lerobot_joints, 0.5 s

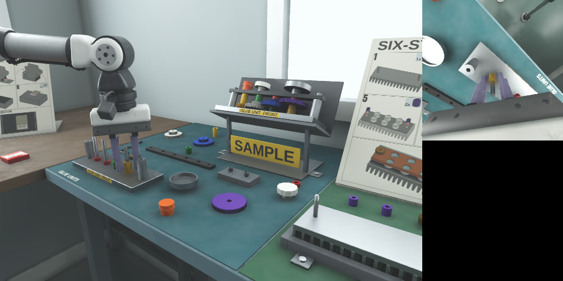R joints -69 93 97 133 93 83 71, 588 16 35, 0 0 -100, -70 71 0, 24. Torso joints 632. Base. Camera 166 -443 269, 82 49 -30, 50 -87 -4
{"j1.pos": -68.7, "j2.pos": 92.8, "j3.pos": 97.0, "j4.pos": 133.2, "j5.pos": 92.7, "j6.pos": 83.1, "j7.pos": 70.8, "grip.pos": 22, "t1.pos": 631.8, "forward.pos": 0.0, "left.pos": 0.0, "turn_left.pos": 0.0}

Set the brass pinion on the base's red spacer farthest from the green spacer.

{"j1.pos": -69.1, "j2.pos": 94.8, "j3.pos": 93.0, "j4.pos": 133.5, "j5.pos": 88.6, "j6.pos": 84.7, "j7.pos": 71.1, "grip.pos": 21, "t1.pos": 631.8, "forward.pos": 0.0, "left.pos": -0.1, "turn_left.pos": 0.0}
